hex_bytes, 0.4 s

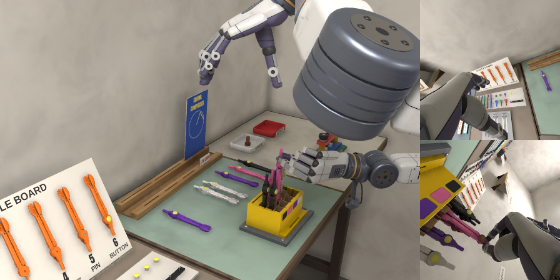R 190 459 993, -86 -15 49, -50 -2 -87, 0, tips 16 38 124, 16 57 126, 7 45 63, -10 42 57, -21 40 52. L 61 211 769, 0 100 0, 98 0 -18, 96, tips 15 12 123, 21 -106 124, 4 -106 125, -13 -107 122, -28 -104 102. Base. Camera 643, 1 39 92, 100 -4 0

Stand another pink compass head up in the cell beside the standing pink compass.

A1F7F27AD800800800FEF800800800800800800800800800800800800800800800800800800800800800000800800800800800800800800800800800800800800800800800800
